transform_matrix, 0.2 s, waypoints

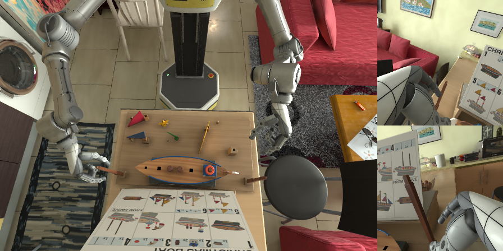R 857 -303 1023, 12 71 -70, 99 -15 1, 24, tips 14 23 134, 17 78 135, 7 47 80, -11 43 71. L 764 249 1124, 49 -59 -64, -76 -65 0, 28, tips 14 -20 134, 17 -82 135, 7 -47 80, -11 -44 72. Base. Camera 931 9 1767, -33 0 -94, -2 100 0
right matrix: 0.098 0.988 0.118 0.857 0.692 -0.153 0.706 -0.303 0.715 0.013 -0.699 1.023; gripper: 0.024; thumb: 0.014 0.023 0.134; index: 0.017 0.078 0.135; middle: 0.007 0.047 0.080; ring: -0.011 0.043 0.071
left matrix: 0.416 -0.763 0.494 0.764 -0.489 -0.646 -0.587 0.249 0.767 0.003 -0.642 1.124; gripper: 0.028; thumb: 0.014 -0.020 0.134; index: 0.017 -0.082 0.135; middle: 0.007 -0.047 0.080; ring: -0.011 -0.044 0.072
base: 0.000 0.000 0.000

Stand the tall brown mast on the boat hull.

right matrix: 0.097 0.988 0.118 0.857 0.685 -0.152 0.712 -0.297 0.722 0.012 -0.692 1.012; gripper: 0.017; thumb: 0.015 0.027 0.134; index: 0.016 0.073 0.135; ring: -0.011 0.044 0.072
left matrix: 0.417 -0.763 0.494 0.764 -0.488 -0.646 -0.587 0.249 0.767 0.004 -0.642 1.124; thumb: 0.013 -0.020 0.134; index: 0.016 -0.081 0.135
